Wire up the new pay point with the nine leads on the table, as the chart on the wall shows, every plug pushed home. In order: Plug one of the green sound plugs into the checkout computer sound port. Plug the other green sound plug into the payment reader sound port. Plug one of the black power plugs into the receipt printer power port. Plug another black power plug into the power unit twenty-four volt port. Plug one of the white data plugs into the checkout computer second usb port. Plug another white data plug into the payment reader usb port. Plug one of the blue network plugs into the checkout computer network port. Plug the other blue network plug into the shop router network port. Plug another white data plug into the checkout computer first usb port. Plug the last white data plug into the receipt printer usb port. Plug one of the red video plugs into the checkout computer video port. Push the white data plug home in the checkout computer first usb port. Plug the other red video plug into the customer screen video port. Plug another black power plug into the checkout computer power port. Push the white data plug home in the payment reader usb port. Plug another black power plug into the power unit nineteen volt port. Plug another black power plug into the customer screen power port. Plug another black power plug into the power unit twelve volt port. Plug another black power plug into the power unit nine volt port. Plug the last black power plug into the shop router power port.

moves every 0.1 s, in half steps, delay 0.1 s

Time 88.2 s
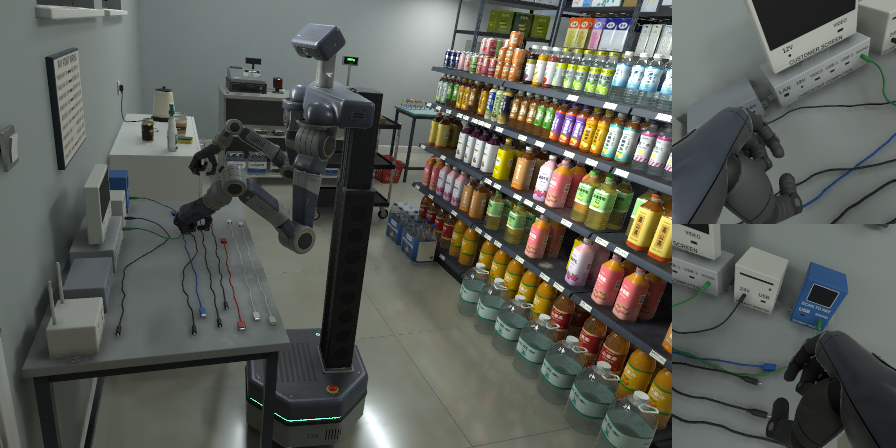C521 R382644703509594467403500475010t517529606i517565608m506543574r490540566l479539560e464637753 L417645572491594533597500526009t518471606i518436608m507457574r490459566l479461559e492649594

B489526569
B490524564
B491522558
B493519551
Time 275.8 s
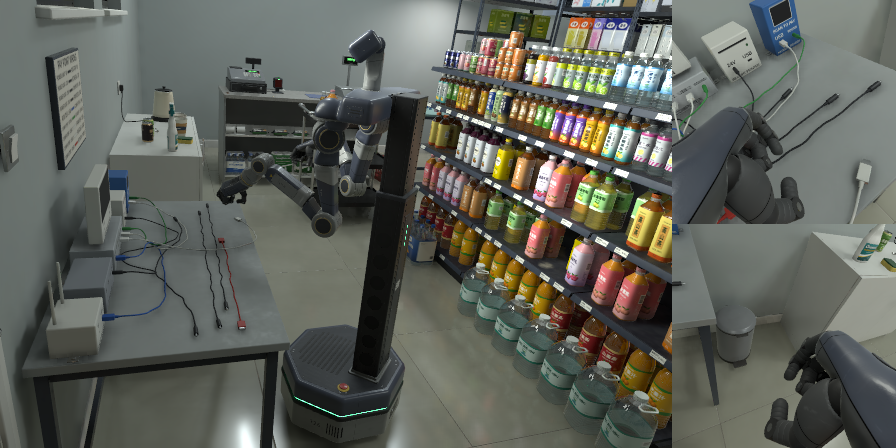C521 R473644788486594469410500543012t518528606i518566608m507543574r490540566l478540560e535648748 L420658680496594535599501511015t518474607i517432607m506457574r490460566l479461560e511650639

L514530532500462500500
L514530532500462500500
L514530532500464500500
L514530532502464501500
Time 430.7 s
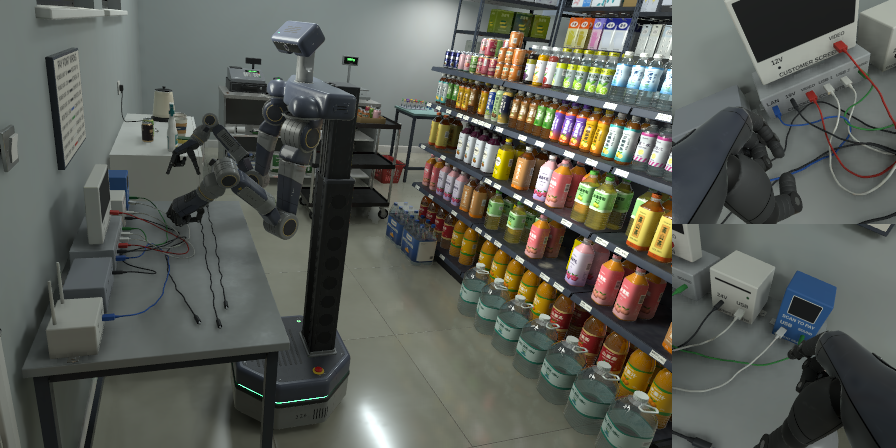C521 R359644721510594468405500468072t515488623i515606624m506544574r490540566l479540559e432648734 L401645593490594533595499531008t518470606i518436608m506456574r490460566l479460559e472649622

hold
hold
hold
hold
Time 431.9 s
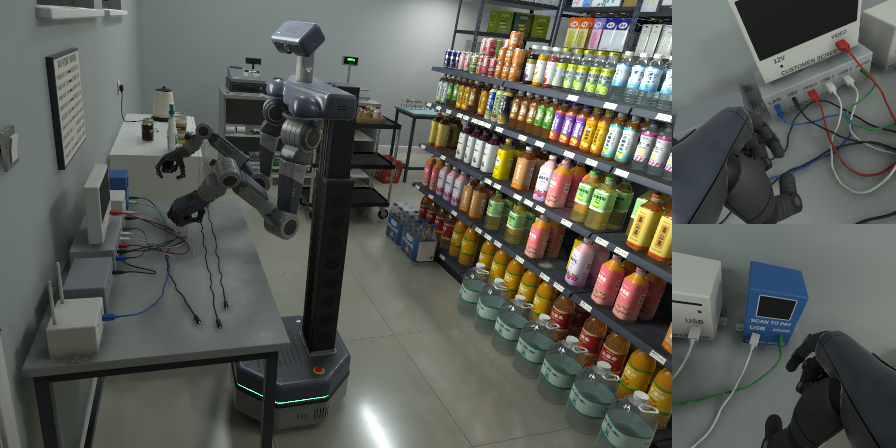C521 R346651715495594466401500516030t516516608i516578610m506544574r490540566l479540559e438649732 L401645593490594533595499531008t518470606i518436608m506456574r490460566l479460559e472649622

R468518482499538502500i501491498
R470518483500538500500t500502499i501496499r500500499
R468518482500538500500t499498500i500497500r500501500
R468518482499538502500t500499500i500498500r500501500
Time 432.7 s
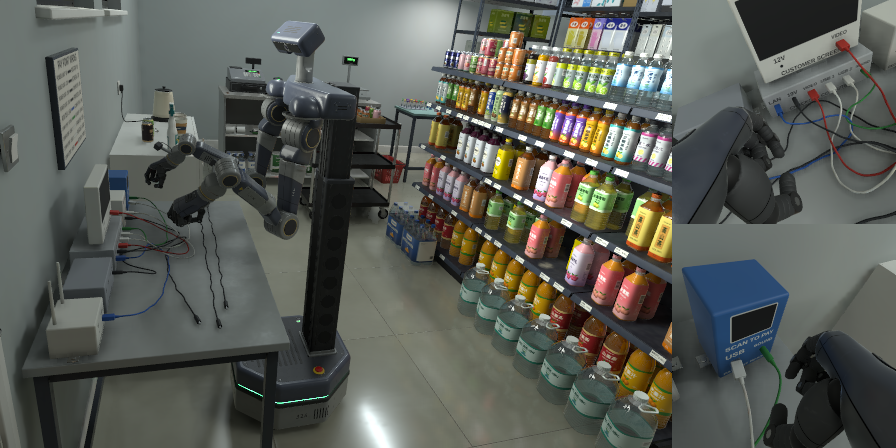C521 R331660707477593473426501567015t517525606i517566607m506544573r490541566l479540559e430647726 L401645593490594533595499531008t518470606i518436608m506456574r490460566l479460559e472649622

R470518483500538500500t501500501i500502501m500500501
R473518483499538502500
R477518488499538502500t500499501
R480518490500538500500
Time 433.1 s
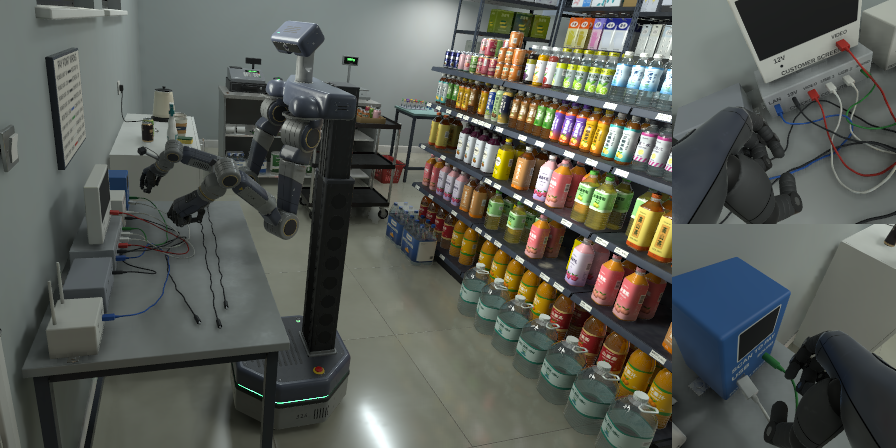C521 R324664703470593480448501585015t517526607i517568608m506544574r490540566l478539559e422644720 L401645593490594533595499531008t518470606i518436608m506456574r490460566l479460559e472649622

R481520492498538499500
R485518494498534499500
R492510497500520500500
hold
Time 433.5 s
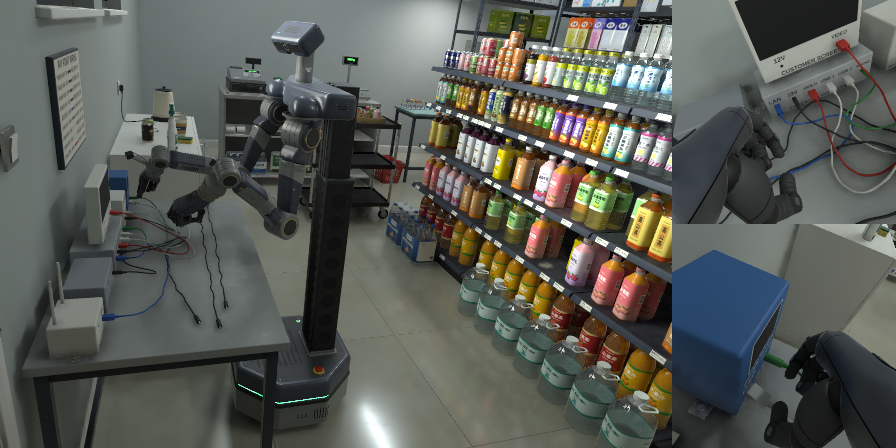C521 R320668702467593488469502595015t517526607i517568608m506544574r490540566l478539559e416639715 L401645593490594533595499531008t518470606i518436608m506456574r490460566l479460559e472649622

R500498503499502502500
hold
R502500501
R500502500
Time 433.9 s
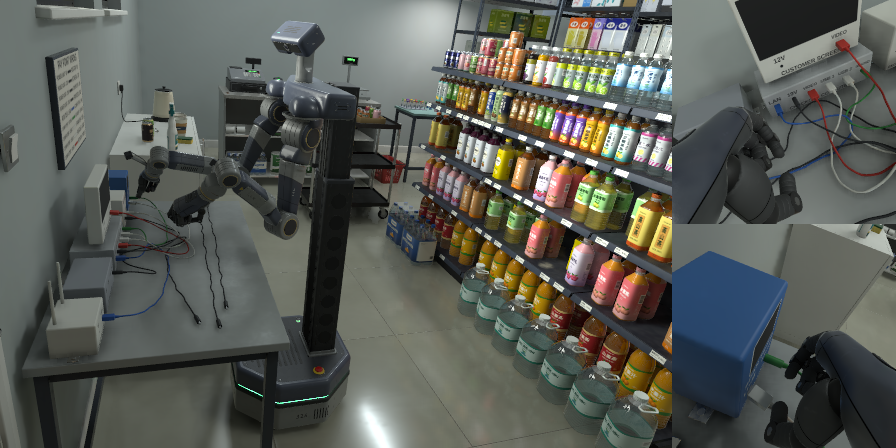C521 R320668702466593488470502595015t517526607i517568608m506544574r490540566l478539559e416639715 L401645593490594533595499531008t518470606i518436608m506456574r490460566l479460559e472649622

R491514491501506498500
R483526486501514498500
R488530486500512500500
R495526494500506500500
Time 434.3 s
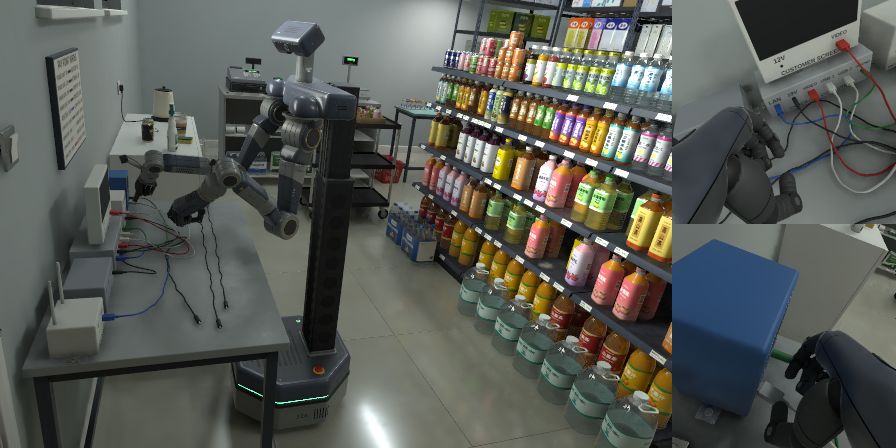C521 R318673700466593490476501597015t517526607i517568608m506544574r490540566l478539559e412636712 L401645593490594533595499531008t518470606i518436608m506456574r490460566l479460559e472649622

R500522500
R503520502
R503512502
hold
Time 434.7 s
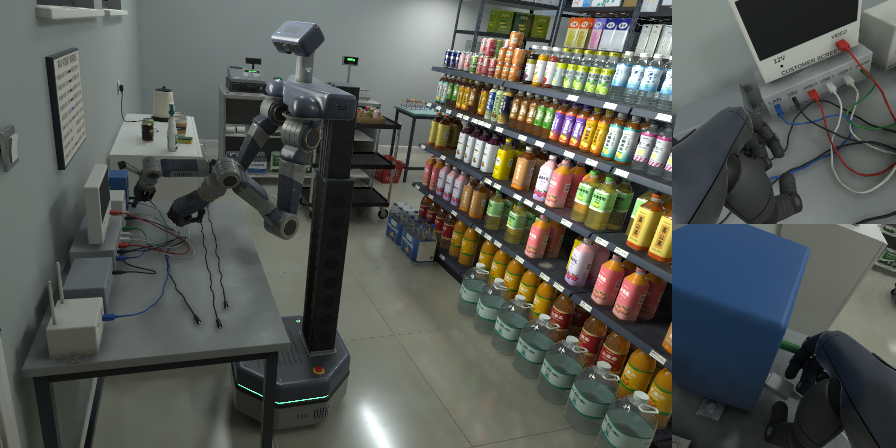C521 R317677699466594491477501597015t517526607i517568608m506544574r490540566l478539559e412636712 L401645593490594533595499531008t518470606i518436608m506456574r490460566l479460559e472649622

hold
Rt500504500i500496500
Rt500505500i500495500
Ri500495500
Ri501495500
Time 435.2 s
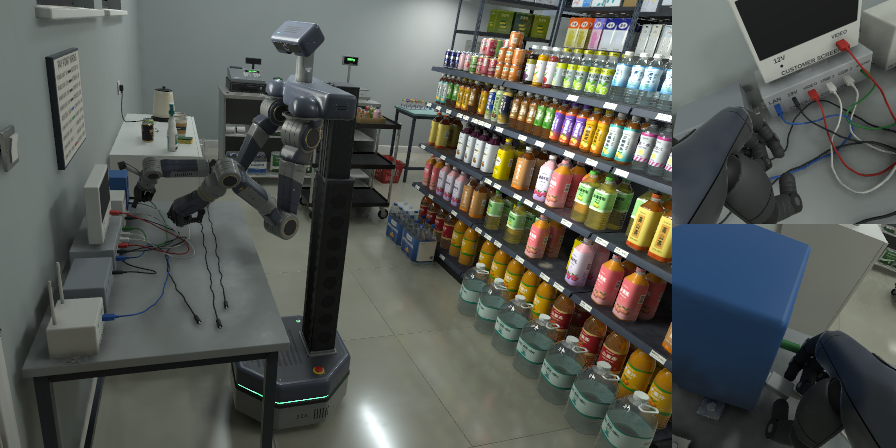C521 R317677699466594491477501597009t517530607i518564608m506544574r490540566l478539559e412636712 L401645593490594533595499531008t518470606i518436608m506456574r490460566l479460559e472649622

Ri501495500
Rt500502500i500495500
Rt501503500i500501500
Rt501502498i501496498
R502500501t501510495i502489494m500500497r500501498l501501498
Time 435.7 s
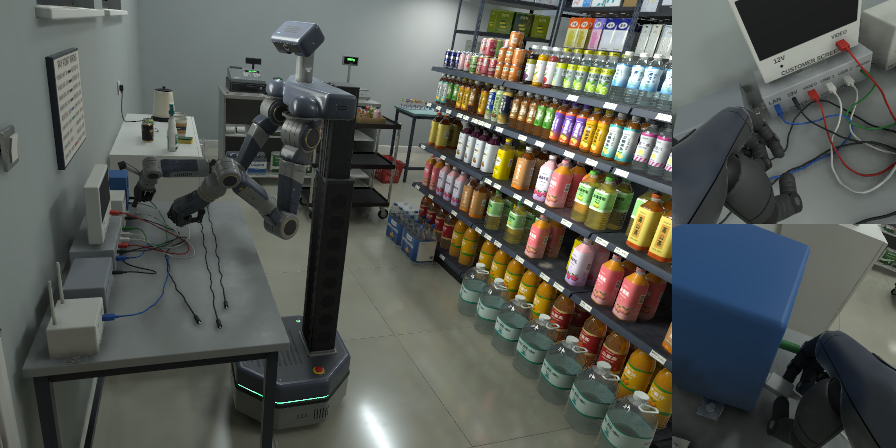C521 R317677699466594491477501597006t517532607i518561608m506544574r490540566l478539559e412636712 L401645593490594533595499531008t518470606i518436608m506456574r490460566l479460559e472649622

Rt502516490i504482489r500500497
Rt502518490i504482489m500500497l501501497
R500498503500496500500t502519490i504482489m500500497r500500497
R501496506499490502500m500500497r500500497l500500498
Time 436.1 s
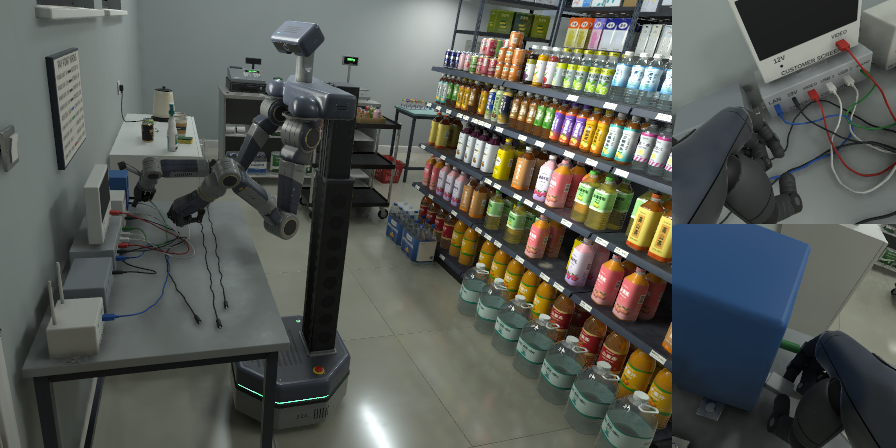C521 R317677700466594491477501597003t518533605i518559607m506544571r490540563l479540557e412636712 L401645593490594533595499531008t518470606i518436608m506456574r490460566l479460559e472649622

R499496509499488502500m500500497r500500497l500500498
R499498509500490500500m500500497r500500497l500500498
R500498507500494500500
Rm500500497r500501497l500501498
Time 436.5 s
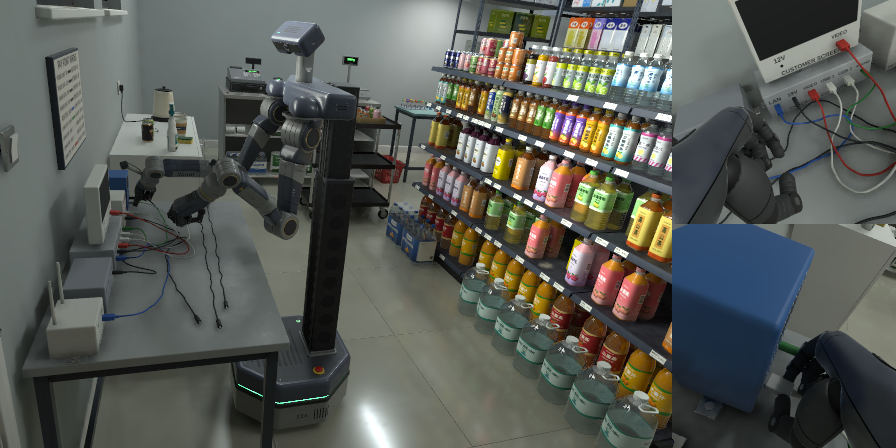C521 R317677701467594488470501595003t517534606i518559607m507544567r491540560l479540554e414638714 L401645593490594533595499531008t518470606i518436608m506456574r490460566l479460559e472649622

hold
Rm500500497l500501498
Rt503521488i504479487m500501498r499501499
R497498500t504523486i505478485l500501499
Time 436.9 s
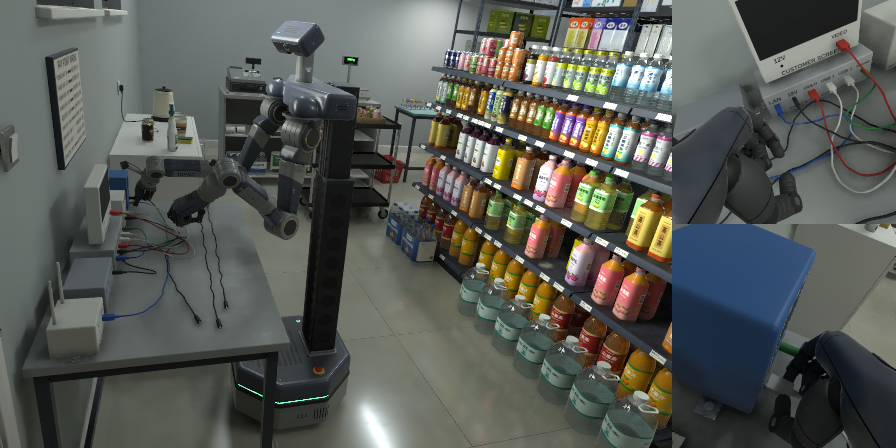C521 R317677701467593488469502595003t517533606i518559607m507544564r490541557l479541552e414638714 L401645593490594533595499531008t518470606i518436608m506456574r490460566l479460559e472649622

R496498499t504523485m500501499r499501499
R492498497i505477484r500501499
R491498496r500502499
R489496495
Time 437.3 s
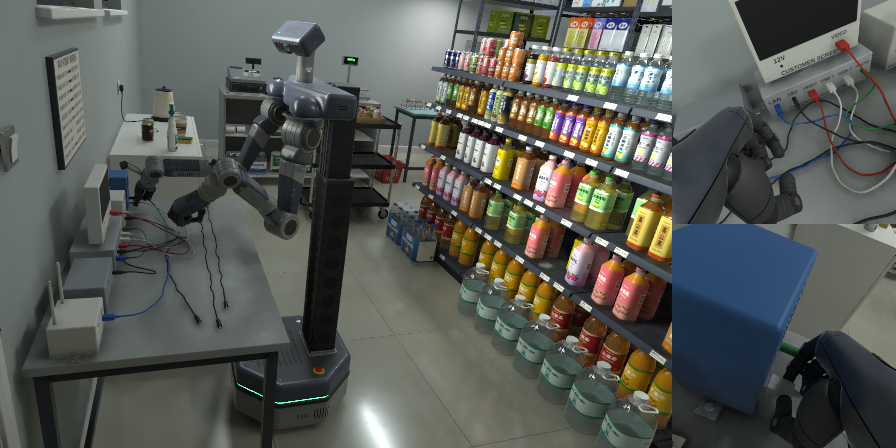C521 R317677701467594488470501595003t515534605i518559607m507545563r490542556l478542551e413638714 L401645593490594533595499531008t518470606i518436608m506456574r490460566l479460559e472649622

R487496493
R486496492
R486496492
R483496493
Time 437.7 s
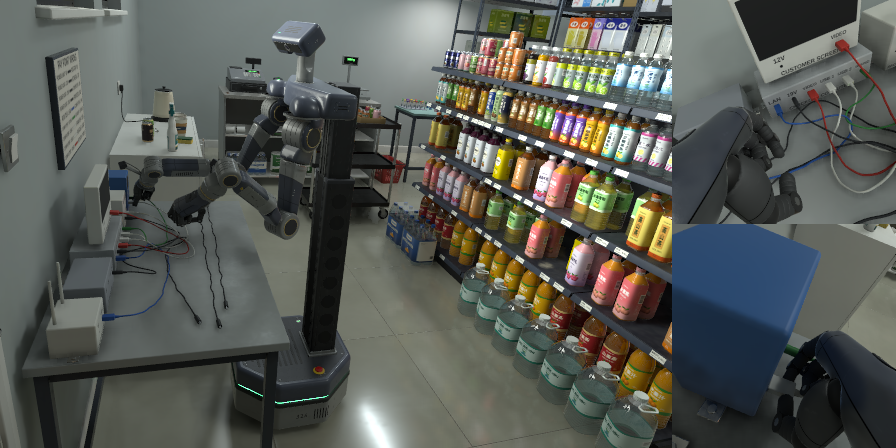C521 R316677701467594488470501595002t514535605i518559607m507545563r490543556l478542551e412637713 L401645593490594533595500531008t518470606i518436608m506456574r490460566l479460559e472649622

R481496492
hold
hold
hold
R495498496
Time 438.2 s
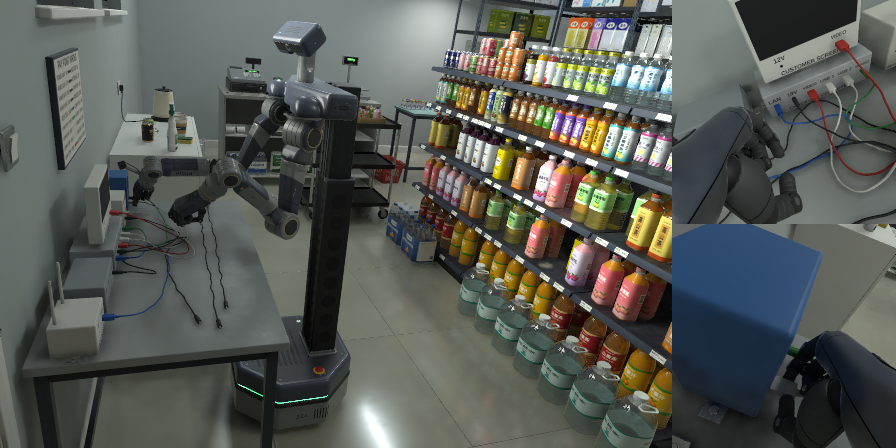C521 R315677700467594488470501596002t513535604i518559607m507545563r490543556l478542551e411636713 L401645593490594533595500531008t518470606i518436608m506456574r490460566l479460559e471649622

R503498502
R506498502
R506498502
hold
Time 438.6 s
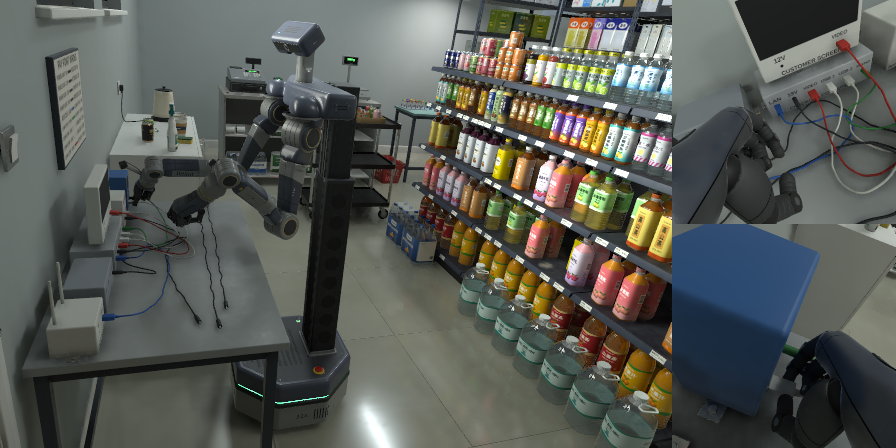C521 R316677701466593488470502595003t515535605i518559608m507545563r490543556l478542551e413638714 L400645593490594533595499531008t518470606i518436608m506456574r490460566l479460559e471649622

hold
R504498501
hold
hold
